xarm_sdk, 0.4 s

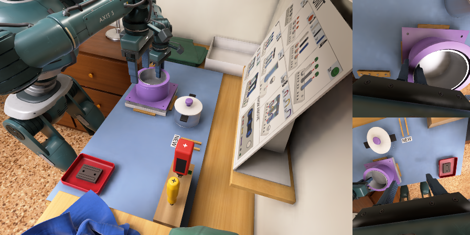R 431 -49 293, 1 0 -100, 2 -100 0, 76. L 400 218 108, -1 0 -100, -19 -98 0, 14. Base. Camera 662 -543 654, -15 68 -71, 96 28 7
right.set_servo_cartesian([430.9, -48.7, 292.7, -179.8, -0.5, 0.9])
right.set_gripper_position(584)
left.set_servo_cartesian([399.8, 217.5, 108.4, -179.9, 0.3, -10.9])
left.set_gripper_position(106)
base.move(0.0, 0.0, 0.0)

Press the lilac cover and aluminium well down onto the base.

right.set_servo_cartesian([430.8, -48.8, 292.7, -179.7, -0.5, 0.8])
left.set_servo_cartesian([399.8, 217.7, 112.3, -180.2, 0.2, -10.9])
left.set_gripper_position(6)
base.move(0.0, -0.1, 0.0)
